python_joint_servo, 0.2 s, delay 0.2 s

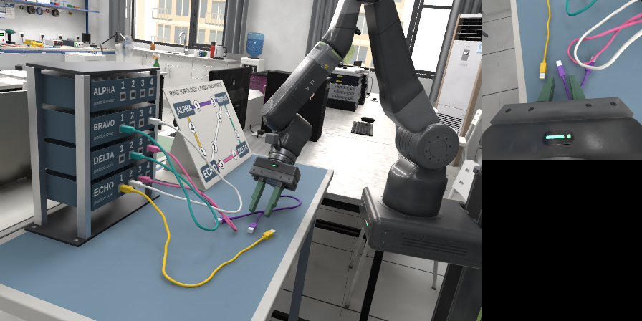R joints -15 40 106 77 35 -124, 445 215 40, 20 63 -75, 95 -30 0, 29. Torso joints 480. Camera 374 1061 414, 15 -94 -29, -98 -18 11
arm.servo_j([-0.257, 0.704, 1.845, 1.347, 0.607, -2.170])
arm.gripper.move(0.029)
torso.move(0.480)

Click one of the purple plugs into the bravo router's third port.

arm.servo_j([-0.266, 0.716, 1.838, 1.360, 0.601, -2.176])
